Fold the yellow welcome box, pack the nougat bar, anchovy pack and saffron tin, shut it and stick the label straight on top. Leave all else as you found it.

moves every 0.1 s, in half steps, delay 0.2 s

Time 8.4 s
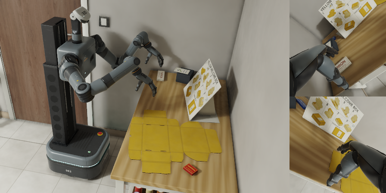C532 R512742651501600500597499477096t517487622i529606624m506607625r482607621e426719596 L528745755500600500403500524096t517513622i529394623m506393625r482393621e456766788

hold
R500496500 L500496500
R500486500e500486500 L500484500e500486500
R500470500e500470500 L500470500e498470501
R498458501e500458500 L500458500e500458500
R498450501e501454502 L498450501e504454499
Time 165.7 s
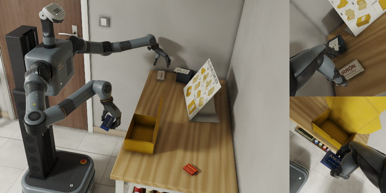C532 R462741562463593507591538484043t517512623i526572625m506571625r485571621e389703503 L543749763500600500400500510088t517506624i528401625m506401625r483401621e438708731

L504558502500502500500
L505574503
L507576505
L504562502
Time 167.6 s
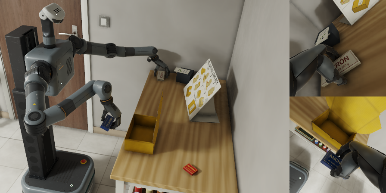C532 R462741562463593507591538484043t517512623i526572625m506571625r485571621e389703503 L544773764500600500401500511076t517499623i528406625m506407624r484410621e448707721

Lt500495500m500505501r500505500
Lt500494500i500505500m500505501r500505500
Lt500494500i499505500m500505500r500505500
Lt500495500i499505500m500505500r500505500
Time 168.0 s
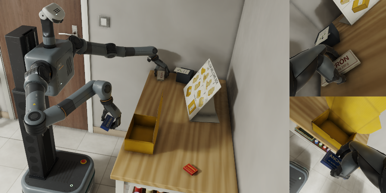C532 R462741562463593507591538484043t517512623i526572625m506571625r485571621e389703503 L544773764500600501401500511065t517493623i527413625m506411625r484416621e448707721

Lt500495500i500505500m500505500r500505500
Li500505500m500505500r500505500
Rm500493497r500499500 Lt499500500i500505500m500505500r500500501
Li500505500m500505500r500499500
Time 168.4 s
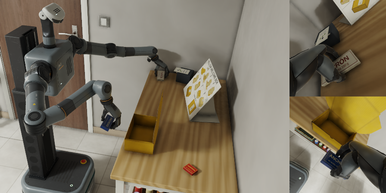C532 R462741562463593507591538484043t517512623i526572625m506571625r485571621e389703503 L544773764500600501401500511056t517490623i527420625m506416624r485421621e448707721

Li500499500m500505500
Li500499500m500505500
Lt500499500m500505500
Lt500497500i500502500m500500501
Lt501490500i500505500m500501500r500501500
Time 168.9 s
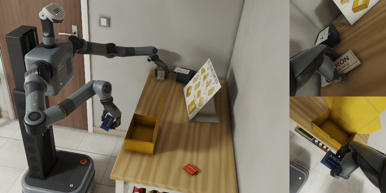C532 R462741562463593507591538484043t517512623i526572625m506571624r485571621e389703503 L544773764500600501401500511053t517490624i527421625m506420625r484420621e448707721

Lt501484499i499508499m500503499r500502500
Lt501483498i499509499m500504499
Lt501483498i499510499m500506499r500502500
Lm500506499r500502500
hold
Lr500502500
R499500496500498500500 L500498500
R494500469499490496500 L500474500
R487498439500482490500 L498444501
R480498414500476484500 L496422501
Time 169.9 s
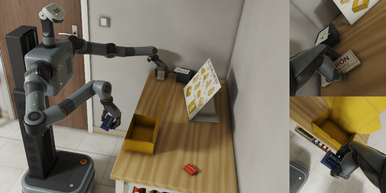C532 R462741561463593506592537485043t517512623i526572625m506571624r485571621e386701502 L544773764500600500401500510051t517489623i526421625m506421624r484420621e446709723

R476498402499472483500 L496412498
R480498416497476487500 L497412492
R487500439498482491500 L496418485
R495500468499492496500 L490452449
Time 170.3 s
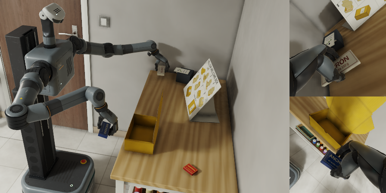C532 R458741541474596499596526505043t517512623i526572625m506571624r485571621e366687499 L543754763500600500401500511051t517489623i526421625m506421624r485421621e441708729

R499500488499498498500 L482482412500502500500
L478498395
L479500392
L479500392e471530502
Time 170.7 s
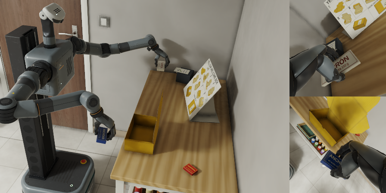C532 R458741537476597498597524509043t517512623i526572625m506571624r485571621e362686499 L541748750500600500401500511051t517489623i526421625m506421624r485420621e431716733

L480502394500502503500
L480500394
L480500394
L480498394
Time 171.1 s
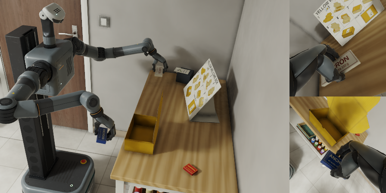C532 R458741537476597498597524509043t517512623i526572625m506571624r485571621e362686499 L536748724500600501401500512051t517489623i526421625m506421624r485420621e426722732

L479500392
L480500394500502500500
L481500395
L480498394
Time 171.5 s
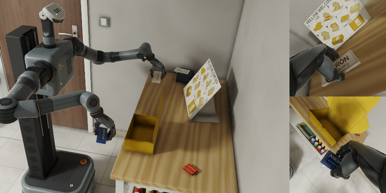C532 R458741537476597498597524508043t517512623i526572625m506571624r485571621e362686499 L532748700500600500401500513051t517489623i526421625m506421624r485420621e426727728

L480498394
L481498395
L480498394500502500500
L480498394
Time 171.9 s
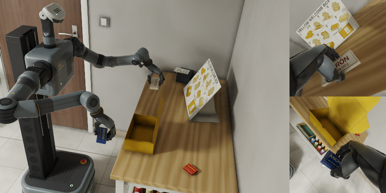C532 R458741537476597498597524508043t517512623i526572625m506571624r485571621e362686499 L528748680500600500401500513051t517489623i526421625m506421624r485420621e430731721

L480500394498502501500
L480500394
L480498394500502500500
L480498396
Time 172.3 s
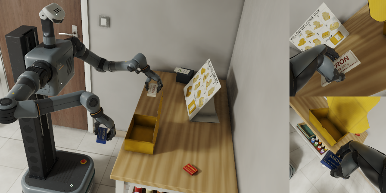C532 R458741537476597498597524508043t517512623i526572625m506571624r485571621e362686499 L524748657499600500401499514051t517489623i526421625m506421624r485420621e435734711

L480498396
L480498394499502498500
L480498394
Rt501519498m500494498r500498500 L481500395
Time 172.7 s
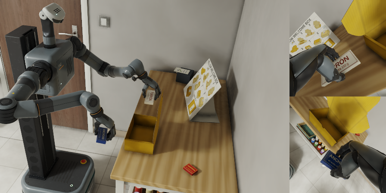C532 R458741537476597498597524508043t517512623i526572625m506571624r485571621e362686499 L519748633500600500401500515051t517489623i526421625m506421624r485420621e441735698

L481500395
L480498394
L480498394500502500500e520482428
L480498394e520476431
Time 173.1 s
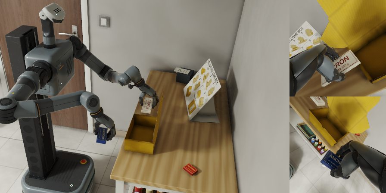C532 R458741537476597498597524508043t517512624i526572625m506572624r485571621e362686499 L515748610500600500401500516051t517489623i526421625m506421624r485420621e445733682

L477498393e527460441
L477500393499502498500e535444447
L481506401e533440448
L485530423e514464453
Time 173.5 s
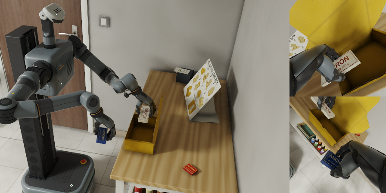C532 R458741537476597498597524508043t517512624i526572625m506572624r485571621e362686499 L510748583500600501401500517051t517489623i526421625m506421624r485420621e451725668

L492554448
L495570474
L498572494
L500566503498500501500
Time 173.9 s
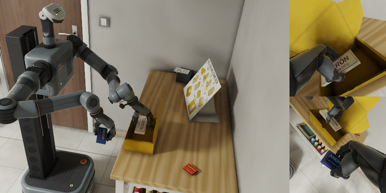C532 R458741537476597498597524508043t517512624i526572625m506572624r485571621e362686499 L507758571500600501402500517051t517489623i526421625m506421624r485420621e451721660

L501552502
L500540500
L500530500
L498518501
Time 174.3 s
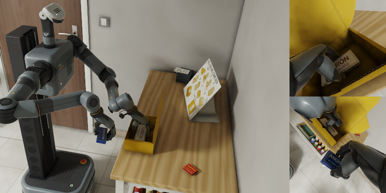C532 R458741537476597498597524509043t517512624i526572625m506572624r485571621e362686499 L507771571500600500402500517051t517489623i526421625m506421624r485420621e448725660

hold
hold
hold
L500498500500500500500
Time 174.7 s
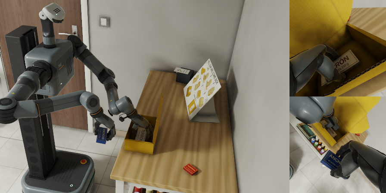C532 R458741537476597498597524508043t517512624i526572625m506572624r485571621e362686499 L507773571500600500402501517051t516489624i526421625m506421624r485421621e448726660

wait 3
L500500500t500486499i500508499m500505499
Lt500494500i500503500m500502500r500501500
Lt500501500i500499500m500499500r500499500
Lt500501500
Lt500501500i500498500m500498500r500498500
Lt500502500i500498500m500497500r500497500
Lt500504500i500495500m500494500r499494500
Lt500506500i501492500m500491500r499492500
Lt500504500m500493500
Lm500495500
